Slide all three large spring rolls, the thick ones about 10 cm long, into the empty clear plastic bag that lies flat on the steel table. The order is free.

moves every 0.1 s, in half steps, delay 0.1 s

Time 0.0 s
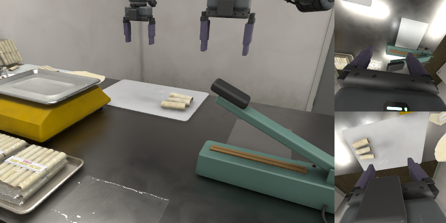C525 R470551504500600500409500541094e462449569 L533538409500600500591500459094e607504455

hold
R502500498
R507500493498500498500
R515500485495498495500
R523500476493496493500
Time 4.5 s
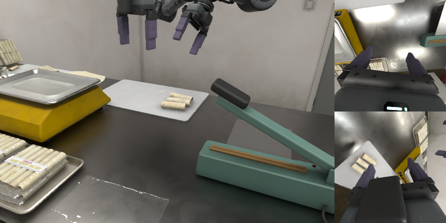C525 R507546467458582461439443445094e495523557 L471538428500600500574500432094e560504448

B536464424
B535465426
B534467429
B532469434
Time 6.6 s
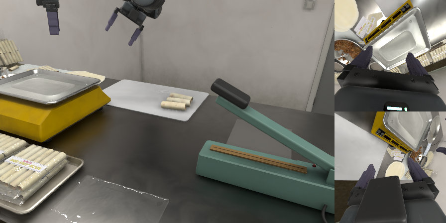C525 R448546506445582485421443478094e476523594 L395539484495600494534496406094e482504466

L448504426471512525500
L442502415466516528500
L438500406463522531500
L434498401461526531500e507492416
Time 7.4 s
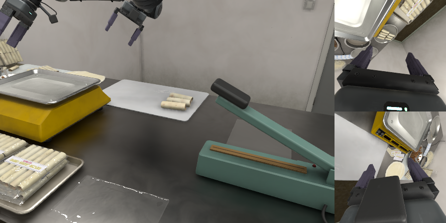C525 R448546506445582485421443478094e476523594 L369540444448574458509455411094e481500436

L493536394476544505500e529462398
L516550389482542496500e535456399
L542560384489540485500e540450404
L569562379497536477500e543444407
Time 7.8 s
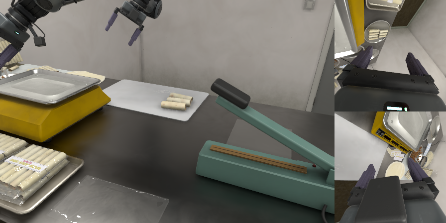C525 R448546506445582485421443478094e476523595 L369549420434567465483441421094e487492414

L597562373502528468500e544436413
L625560368508518461500e547432422
L649550371513508458500e551432431
L668540375517500455500e553436439
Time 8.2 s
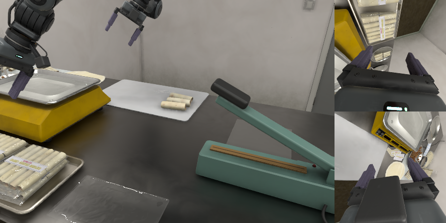C525 R448546506445582485421443478094e477523594 L392562391447582478455451425094e497478395

L676528387519492455500e553442450
L677518403521484457500e551448459
L667506422520480461500e547456469
L651498439519478467500e546464475
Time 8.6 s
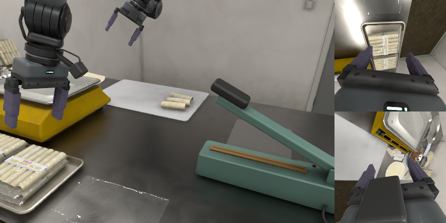C525 R448546506445582485421443478094e477523594 L430568367478597488450478416094e509465383

L629494457518478473500e537470481
L604494472515482478500e527478487
L573494484509486484500e518486493
L544496493506492489500e509492496
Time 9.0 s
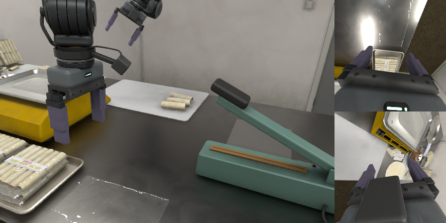C525 R448546506445582485421443478094e477523594 L456566358497600498461497408094e518459378

L517498497
L504500499
hold
hold
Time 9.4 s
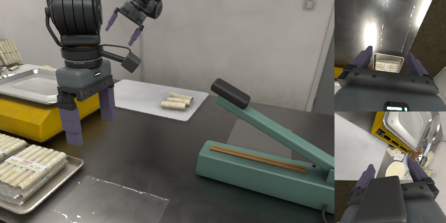C525 R448546506445582485421443478094e477523594 L460566357500600500463500407094e520457378

hold
R500506500e498504500 L500506500
R500520500e498518500 L500520500e500520500
R500536500e498532502 L500536500e500536500
R500548500e493538503 L500548500e498544502
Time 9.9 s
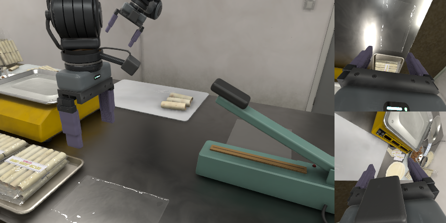C525 R448549506445582485421443478094e476525594 L460568357500600500462500407094e519460378

R500548500e491538502 L500548500e498544502
R500544500e496538501 L500544500e500542500
R502542500e500540500 L500540500e500540500
R500538500e502540500 L500538500e500540500
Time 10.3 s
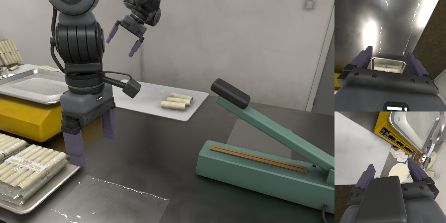C525 R448559506445582485421443478094e475533595 L460579358500600500462500407094e519469378

R500538500e502540500 L500538500e500540500
R500536500e504540499 L500536500e502538498
R500526500e513542498 L502526500e505532497
R500512500e513528498 L500512500
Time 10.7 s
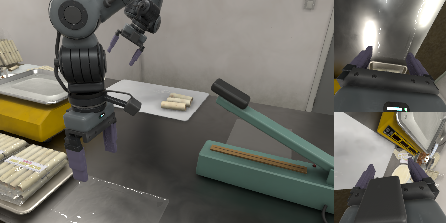C525 R448568506445582485421443478094e475542595 L460587358500600500462500407094e519478378

L500502498
hold
hold
hold
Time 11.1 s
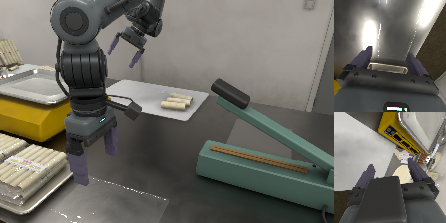C525 R448569506445582485421443478094e477546594 L460588357500600500463500407094e520480378

L496530491500498500500
L492556480
L493562482
L493558484
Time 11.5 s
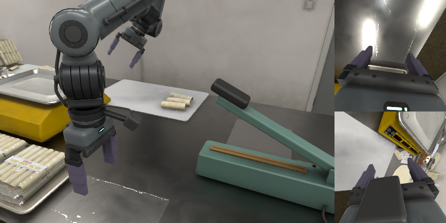C525 R448569506445582485421443478094e477546594 L459595355500600500463500407094e516484380

L496552489
L497544493500498500500
L499526496
hold
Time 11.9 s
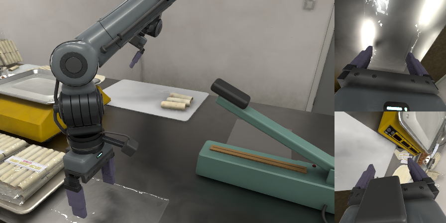C525 R448569506445582485421443478094e477546594 L458606353500600501464501407094e508492385

L500500498
hold
hold
L500504500
L500506500
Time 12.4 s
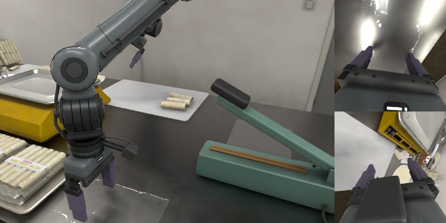C525 R448569506445582485421443478094e477546594 L458608353500600500464500407094e508493385

L500508500
L500508500
L500508500
L500508502
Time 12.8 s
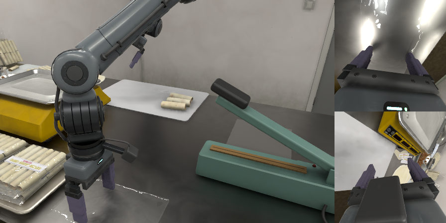C525 R448569506445582485421443478094e477546594 L458609352500600500464500407094e507494386

L500508502
L500506500
L502500500
hold
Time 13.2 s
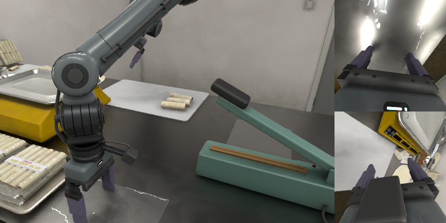C525 R448569506445582485421443478094e477546594 L458610352500600500464500407094e507495387

hold
hold
hold
hold
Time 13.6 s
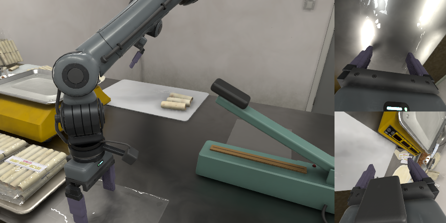C525 R448569506445582485421443478094e477546594 L458610353500600500464500407094e507495386

hold
L512502511500512500500
L522504523500524500500
L529504530500530500500
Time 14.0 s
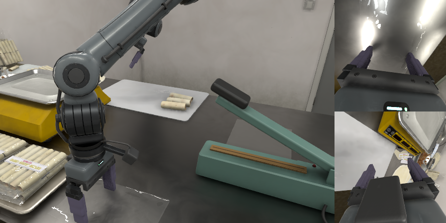C525 R448569506445582485421443478094e477546594 L459610353500600500461500408094e508494385

L529504537500532500500
L531504539500536500500
L529504540500538500500
L527504540500536500500
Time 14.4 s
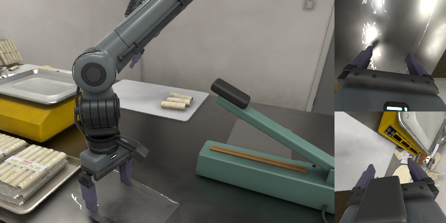C525 R448569506445582485421443478094e477546594 L465610361500600500439500421094e517491381

L524504542500536500500
L520504541500538500500
L516504542500538500500
L516504542500536500500
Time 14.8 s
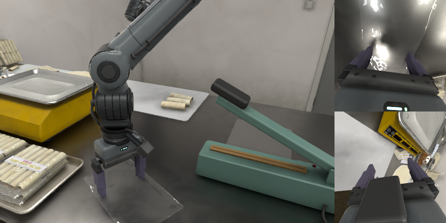C525 R448569506445582485421443478094e477546594 L470610369500600500419500441094e522488379

L516504542500536500500
L514504542500538500500e503490496
L514504542500538500500
L514504544500538500500
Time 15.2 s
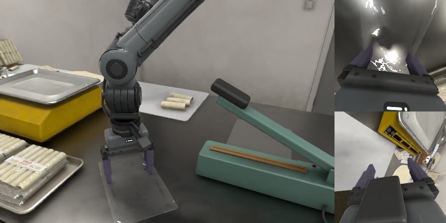C525 R448569506445582485421443478094e477546594 L473610378500600500406500466094e524486378

L515504546500536500500
L513504548500536500500
L510504549500536500500
L508504553500534500500
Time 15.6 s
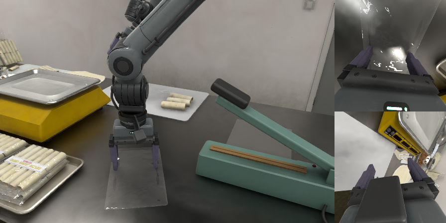C525 R448569506445582485421443478094e477546594 L476610388500600499400500494094e525485377

L507504555500534500500
L507504555502536500500
L507504555502534500500
L507504557500534500500e478502506
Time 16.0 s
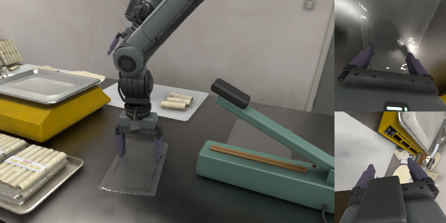C525 R448569506445582485421443478094e477546594 L478610399500600500402500521094e524485378

L505504554500532500500
L503504533500520500500
hold
hold
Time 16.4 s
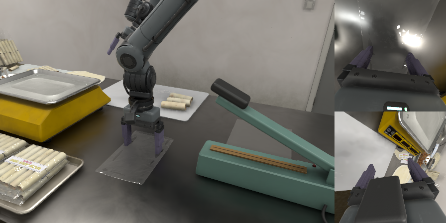C525 R448569506445582485421443478094e476545594 L479610409500600500409500541094e521486379

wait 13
L500504500
hold
L498506502 B500500502
L495506503500502500500 B500500503
L493506503 B500500504
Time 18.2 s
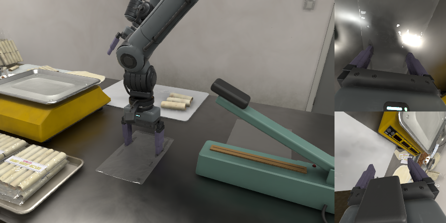C525 R448569506445582484421443478094e476545594 L479610409500600500409500541094e521486379

L493506503 B500500505
L491506504500502500500 B500500506
L489506504 B500500507
L489506506500502500500 B500500508
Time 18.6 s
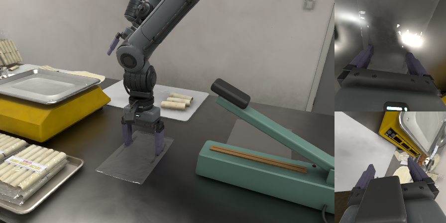C525 R448569505445582484422443476094e475545593 L479610409500600500409500541094e521486379

L487506505500504500500 B500500508
L486506507500504500500 B500500509
L484506509500504500500 B500500511
L482506509500504500500 B500500512
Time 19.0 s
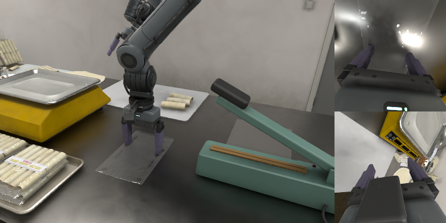C525 R449569502446582482422443474094e473545592 L479610409500600500409500541094e522487380

L480506508500504500500 B500500512
L480506510500506500500 B500500513
L478506510500506500500 B500500514
L477506512500506500500 B500500515
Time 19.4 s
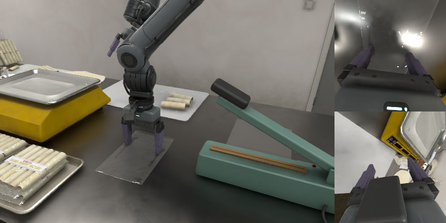C525 R449569499446582480423443471094e470545590 L479610409500600500409500542094e524487381

L475506511500506500500 B500500516
L473506511500506500500 B500500517
L473506513500506500500 B500500518
L473506513500506500500 B500500518
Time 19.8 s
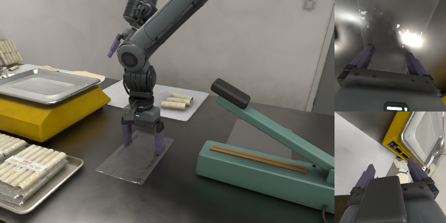C525 R451569495447582477425443467094e467545587 L479610409500600500409500541094e526488382

L473506513500508500500 B500500519
L471506514500508500500 B500500519
L469506514500508500500 B500500520
L469506514500508500500e465502511 B500500521
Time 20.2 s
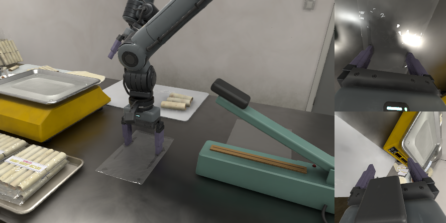C525 R452569491449582474427443463094e463545583 L479610409500600500409500541094e528490384

L468506516500508500500 B500500521
L468506516500508500500 B500500521
L466506516500508500500 B500500522
L466506516500508500500 B500500523
